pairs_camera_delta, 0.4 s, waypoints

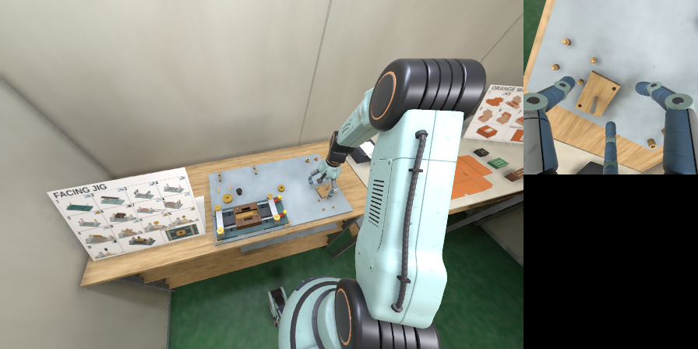R 282 42 809, 0 61 79, -33 -75 57, 92, tips 0 -65 147, 42 24 147, -42 24 147. Base. Camera 734, 0 -61 -79

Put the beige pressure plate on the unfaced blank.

position x=+28 y=-3 z=+12 rotation rx=+0.2 ry=+0.3 rz=-0.3 grip=-1 thumb thumb_x=+0 thumb_y=+1 thumb_z=+0 index index_x=-1 index_y=-1 index_z=+0 middle middle_x=+0 middle_y=+0 middle_z=+0 | base forward=+0 left=+0 turn_left=+0.0
